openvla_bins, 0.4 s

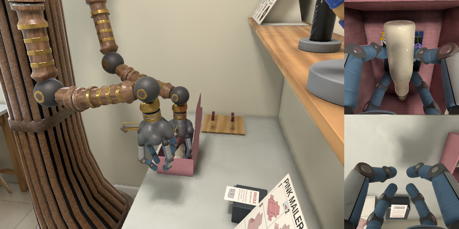R -40 172 986, 13 89 44, 81 -35 46, 34, tips 0 -27 179, 27 0 179, 0 27 179, -27 0 179. L 36 182 1292, 1 93 36, -84 20 -51, 59, tips 0 40 178, 43 -2 178, 1 -39 178, -37 1 178. Base. Camera 1490, -2 -92 -40

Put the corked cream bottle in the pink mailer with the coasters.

128 128 128 128 128 128 45 128 128 128 128 128 128 128 128 128 128 128 128 128 128 128 128 128 128 85 128 130 128 132 128 128 128 124 128 124 128 128 128 128 128
